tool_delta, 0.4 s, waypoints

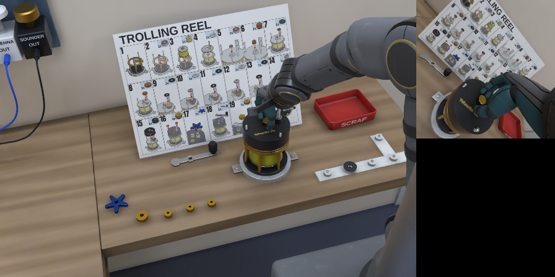R 87 698 751, 0 100 1, -23 -1 97, 26, tips 13 20 104, 20 59 105, 6 59 105. Base. Camera 1658, -4 70 71, 100 6 0

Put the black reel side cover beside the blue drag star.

R499500499500500500486t500507500i500493500m500494500 B500500500
